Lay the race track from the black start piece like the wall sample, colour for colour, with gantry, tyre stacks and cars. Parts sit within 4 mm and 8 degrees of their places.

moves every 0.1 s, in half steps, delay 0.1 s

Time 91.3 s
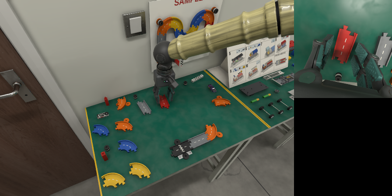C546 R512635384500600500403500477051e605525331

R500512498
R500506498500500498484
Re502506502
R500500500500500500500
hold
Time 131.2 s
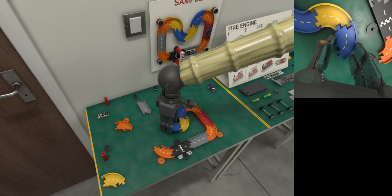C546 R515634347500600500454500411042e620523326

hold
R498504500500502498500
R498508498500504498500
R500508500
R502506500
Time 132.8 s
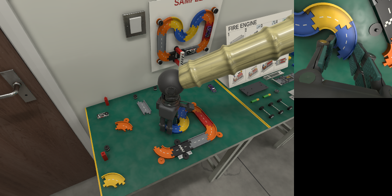C546 R515638347501600501453501412047e618523327

hold
R500496500
R498484500e506500500
R496468498e508494495
R483456483500494500500e497484490
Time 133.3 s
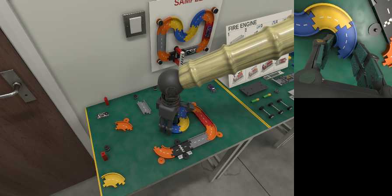C546 R515636347501600501453501412051e619522326

R461450463500488500503e477478488
R433466437500478498503e447480494
R411486417498470500500e420488502
R400498408498466500500e406494507
R398500404498464500500e400498506
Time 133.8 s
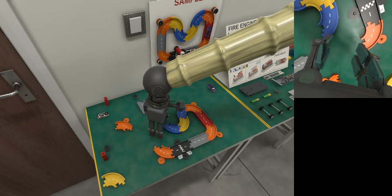C546 R499627332501600501470501405054e604518325

R398502404500462500500e400502504
R398502406498460502500e398506500
R400500406498462502500e397508496
R403500409498466502500e399512492
R411502417498472502500e405512489
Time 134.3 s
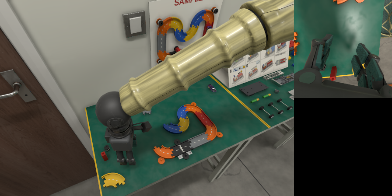C546 R472627307501600501504501400054e575519325

R426508432498478502500e419512490
R450520452500484502500e439516495
R470532472500490502500
R487524489
hold
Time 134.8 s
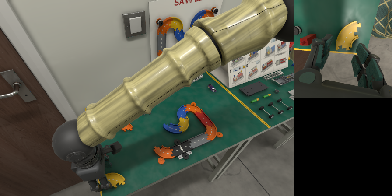C546 R457632294500600501520500402054e560522323

hold
hold
R502504504500508500500
R504508504500514500500
R502514502498512500500
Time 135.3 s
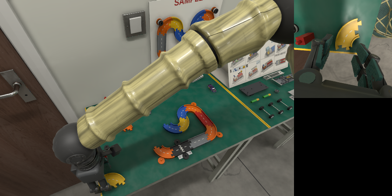C546 R457633294500600500517500401054e561522323

R502520500
R500520500500500500500
R500516500
hold
R500504500500500500483
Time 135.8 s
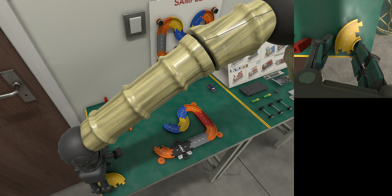C546 R458638294500600500513500401054e559523323

hold
hold
hold
R500494500
R502468504500502500500e516492501
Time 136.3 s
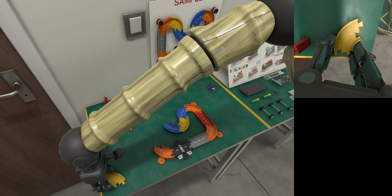C546 R458638294500600500513500401041e559523323

R509440511500504500500e534480497
R529424540500508500500e562474501
R550426570500510500500e587478507
R568448599500514500500e602490516
R577476612500516498500e600504520
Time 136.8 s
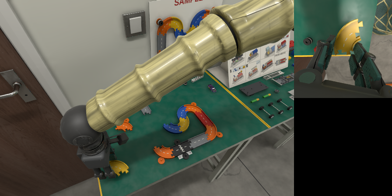C546 R465622305499600500507500400041e578518325

R579494616500516498500e594512519
R579500616500516498500e589514515
R581502616502516498500e587516513
R581502614502516500500e581518512
R579502614502514500500e577520510
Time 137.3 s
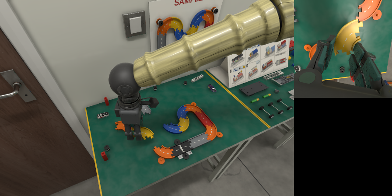C546 R487620335500600500492499400041e602523329

R577506610502512498500e567522509
R554532578e539526511
R527558542502504498500e513528515
R507566515e495526516
R500556504500500500500
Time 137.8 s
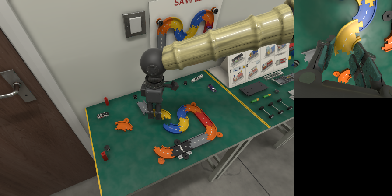C546 R502628356500600500484500401041e611530332

R500534500
R500512498
hold
hold
R500504498
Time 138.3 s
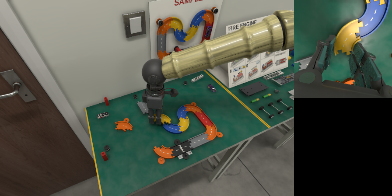C546 R502634356500600500484500401041e611532334

R498506496498498500500
R498508496
R500508496
R502508498
R500504500
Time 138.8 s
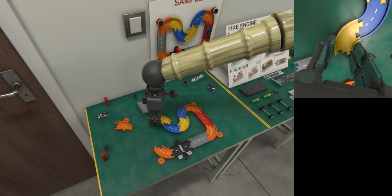C546 R502636356500600499485499401041e611533334

R498502500
hold
hold
hold
R500504500
R500508500
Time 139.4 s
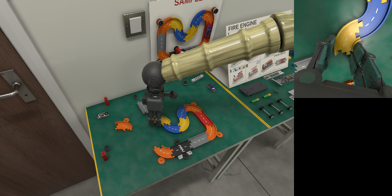C546 R502637356500600499485499401041e610533334

hold
R500502500500500500510
hold
R500500500
hold
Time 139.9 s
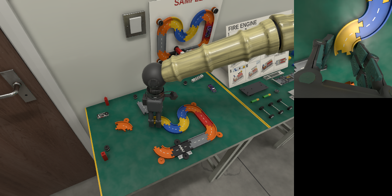C546 R502638356500600499485499401051e610533335

R500496500
R500484500
R496468498e504490494
R480458496500498500500e490488495
R455460492e468488497
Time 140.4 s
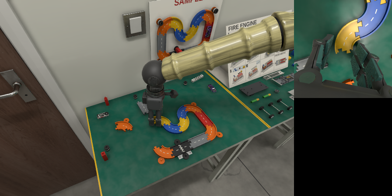C546 R501633355500600499485499401051e610531333

R423476488502496500500e432492501
R396490482502492500500e406502505
R386498481500492500500e396508506
R390500483500494500500e398512502
R402500484502494500500e410512499
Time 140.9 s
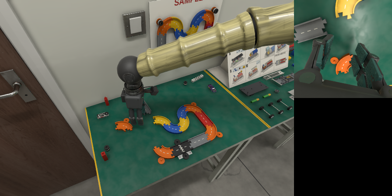C546 R478629352500600499491499400051e586532334

R419504484502494502500
R443512490
R465520495
R484516497
hold
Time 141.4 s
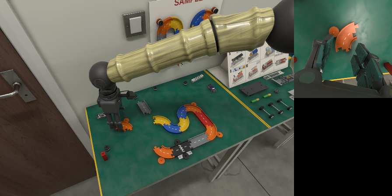C546 R461632349500600500494500400051e573534334

hold
hold
R500512500500498500500
R498522500
R498526500e495518508
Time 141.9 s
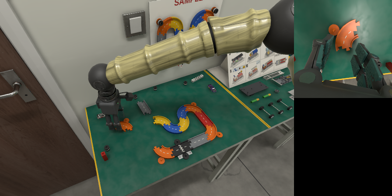C546 R461633349500600500494500400051e572535335

R500520500
R502512500
R500504500500500500486
hold
hold
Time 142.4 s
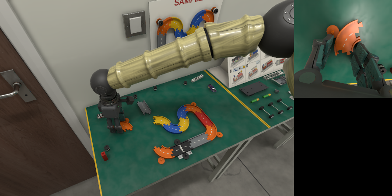C546 R461637349500600500494500400041e572538336

hold
R500496500500498500500
R504474500500486500500
R514454497500472500500
R532450493500454500500e544492502
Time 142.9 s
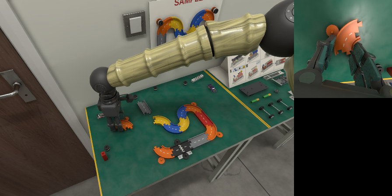C546 R462632349500600500505500400041e575536335

R548462492500440500500e561504511
R556480492498434500500e563510513
R556490492498434500500e563514513
R555496490500432498500e561518513
R556498492500432498500e559520511
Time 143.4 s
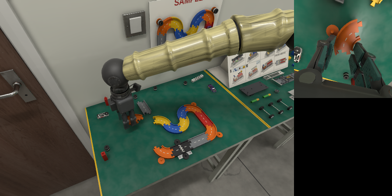C546 R476627347500600500560501420041e592538338

R554500492498432500500e559520509
R555504490498434500500e561522509
R557508489500434500500e561524509
R557516489500436500500e559526507
R542530493500450498500e541530509
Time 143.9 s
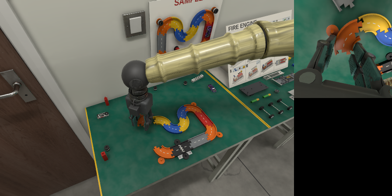C546 R491628344499600500595501470041e608544340

R522536496500468498500
R508526497
R502508500500496500500
hold
hold
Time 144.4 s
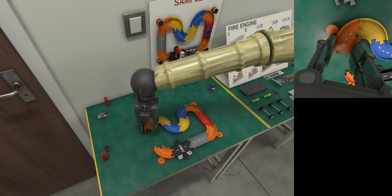C546 R494634343500600500599500485041e611548341

R500504498500502498500
R500506498
R500508500
R502508500
R502506500
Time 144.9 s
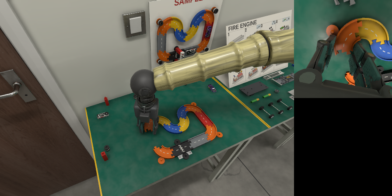C546 R494635343501600500599499484041e610548342

R500504500
R498504500
hold
hold
R500498498
hold
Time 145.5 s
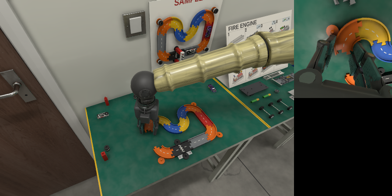C546 R494636343501600500599499484041e610548342

hold
R500504500500500498500
R500508500
hold
R500500500500500500510
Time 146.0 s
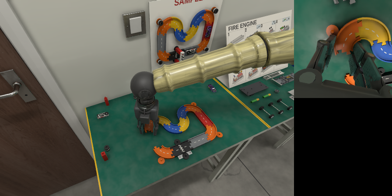C546 R494637343502600500599498484041e609548342

R500500500
hold
hold
R498498500
R498486500
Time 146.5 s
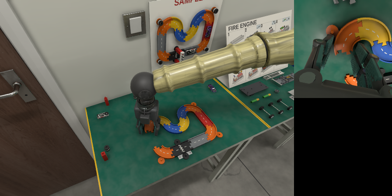C546 R494637343502600500599498484051e609549342

R498470502502498500500e506490496
R496460522500486500500e506496498
R490462549500472500500e500506502
R482478582500454502500e493520509
R478492600498442502500e483536515
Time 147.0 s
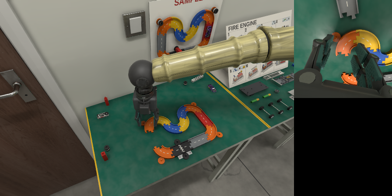C546 R492629353501600501600499504051e609549342

R480500602498442502500e477538516
R481506588500452502500e477534514
R485510565502466500500e479526510
R491518541502480500500e485526509
R496514520502490500500e494514504
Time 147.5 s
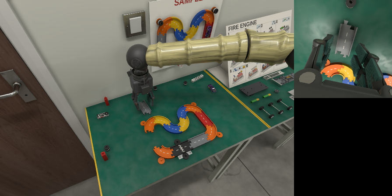C546 R488631374500600499591500541051e604558346

R498506506
hold
hold
R500514498500498502500
R500526498500496502500
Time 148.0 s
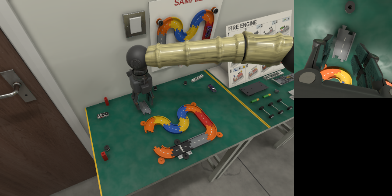C546 R488633375500600500590500543051e604559346

R502528498500496500500
R500522498
R500512498
R500506500500500500484
hold
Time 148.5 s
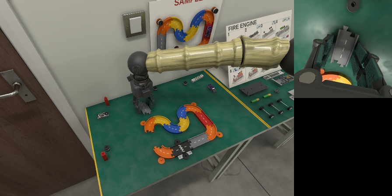C546 R488638375500600500589500545051e603561346

hold
hold
R500494498
R501472492e506492498
R506448477500502500500
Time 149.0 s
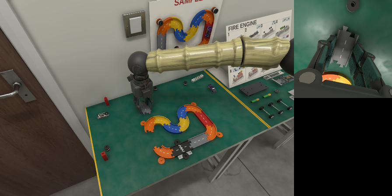C546 R489636374500600500589500545040e604560346

R517448436498504500500
R528464397498504498500e537464485
R532484377496504496500e539474487
R534496375494506496500e533482489
R531504383494506498500e529486492
